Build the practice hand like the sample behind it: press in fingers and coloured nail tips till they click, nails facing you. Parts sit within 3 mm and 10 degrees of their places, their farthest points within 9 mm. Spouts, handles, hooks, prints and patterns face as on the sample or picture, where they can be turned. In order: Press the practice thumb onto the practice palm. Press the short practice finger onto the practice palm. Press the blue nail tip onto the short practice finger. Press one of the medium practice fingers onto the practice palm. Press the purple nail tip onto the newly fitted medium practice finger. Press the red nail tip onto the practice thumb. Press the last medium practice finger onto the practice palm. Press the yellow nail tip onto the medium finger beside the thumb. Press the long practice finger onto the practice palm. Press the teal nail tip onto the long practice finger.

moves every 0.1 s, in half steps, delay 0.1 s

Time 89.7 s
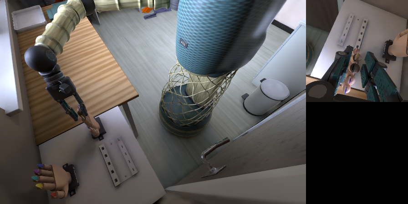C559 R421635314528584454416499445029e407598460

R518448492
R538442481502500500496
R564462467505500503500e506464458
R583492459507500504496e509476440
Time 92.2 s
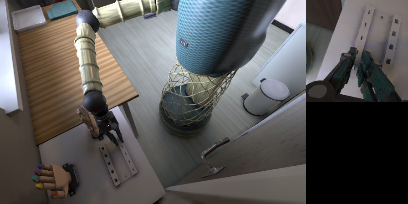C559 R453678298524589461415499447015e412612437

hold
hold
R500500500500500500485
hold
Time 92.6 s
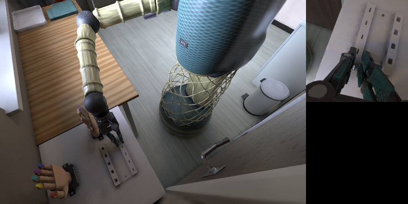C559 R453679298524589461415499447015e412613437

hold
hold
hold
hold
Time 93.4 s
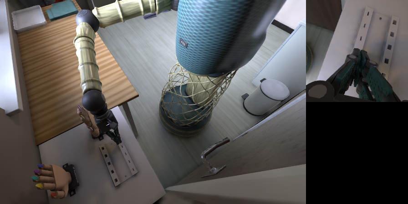C559 R453673298524589461415499447001e412611437

R493404502e494458507
R486400507e495452511
R476400513
R465404518500502500500
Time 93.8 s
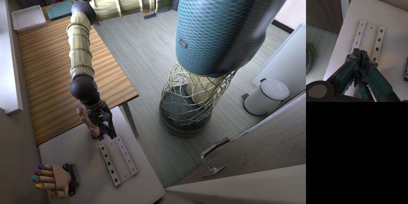C559 R450652300524589461415499447001e411602439

R452416525e494466532
R438416532e493474535
R431424536e494472542
R429428536500502500500e494470540
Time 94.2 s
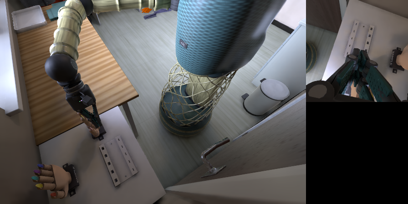C559 R439633306523589460415499448001e409592446

R429446536e495482536
R430458534e496482532
R455494524e497500520
R481520510e498510508
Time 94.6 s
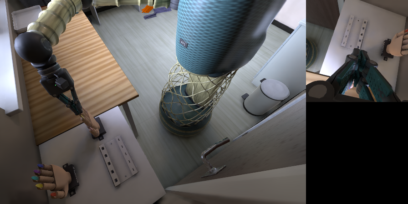C559 R423622313523589460414499449001e408587454

R498522501e499508504
R500508498e500506502
hold
hold
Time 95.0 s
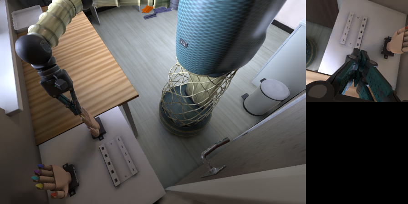C559 R422626314523589460414499449001e408589456

hold
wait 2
R502498499
hold
hold
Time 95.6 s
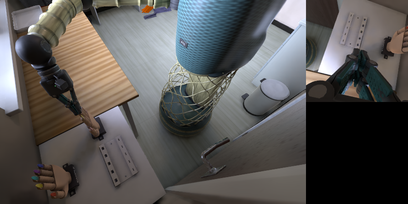C559 R423626314523589460414499449001e408589456

hold
R498504500502502500500
R497510497
R499512498
R500512500
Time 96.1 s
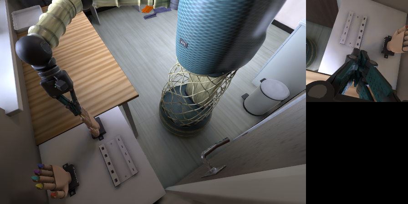C559 R422627313522589461414499449001e408589455

R500514500
R500518500
R500520498
R500520498
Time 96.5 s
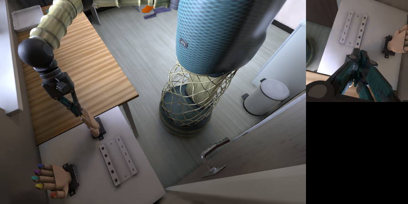C559 R422629313522589461414499449001e408589456

hold
hold
R500512500e500512502
R500504500e500510502
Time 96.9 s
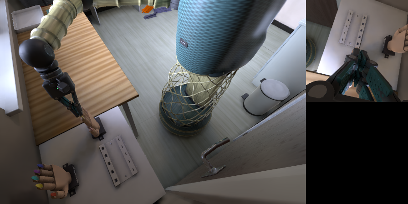C559 R422629313522589461414499449001e408589455

R500502500
R500500500
hold
hold
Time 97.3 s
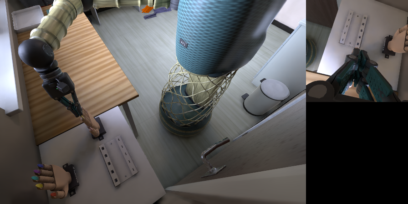C559 R422629313522589461414499449001e408590456

hold
R500498500500500500510
R500498500500500500507
hold
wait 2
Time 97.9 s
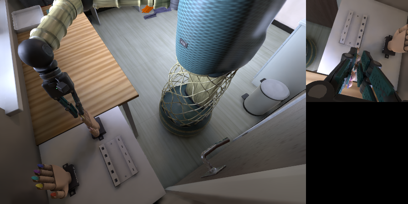C559 R422629313522589461414499449013e408590456

hold
R502484500
R506468501500500500513
R527464515e499484510
R549472533500504500534e498484532
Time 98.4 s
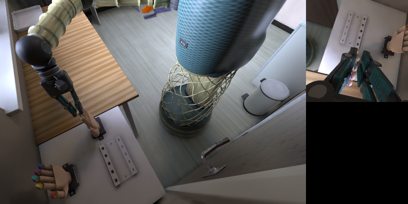C559 R422625314522589461414499449014e408588456

R550486546500516500500e497482551
R537498551498528500524e497486559
R515506545499534498500e498492557
R499506537499536498515e499492551
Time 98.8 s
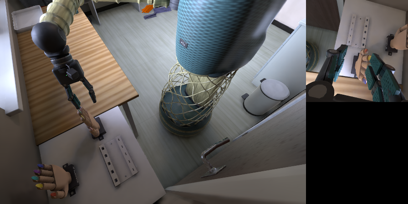C559 R432622323517589458408499460060e407584466

R488506530498536500500e501490546
R484506529498536500513e502488540
R481506526498536500500e502492533
R477506525498534500512e502492532
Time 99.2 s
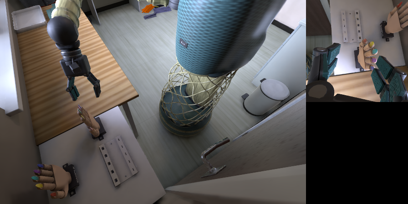C559 R430623330506588453401499487085e407582476

R478506523498534500500e502494525
R480506524498536501511e502494525
R480506524498534501500e503492521
R482506522498530500505e504492517
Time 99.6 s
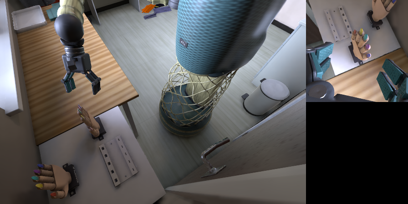C559 R425625336493587451401500514107e408581482

R485502517500524500500e501496511
R491502510500516500500
hold
R500502500
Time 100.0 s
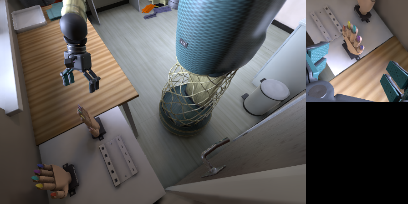C559 R421625339484586452405500532112e408580485

hold
hold
hold
hold
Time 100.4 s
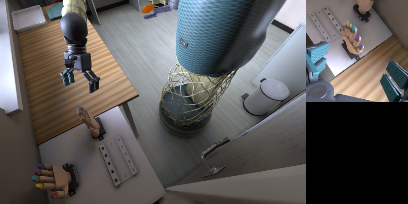C559 R421626339484587453406500533112e408580485

hold
hold
hold
hold
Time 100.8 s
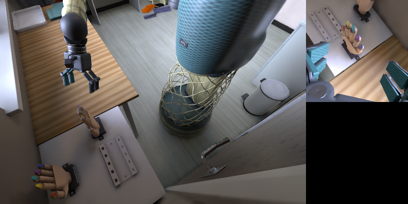C559 R421626339484587453405500533112e408580485

done
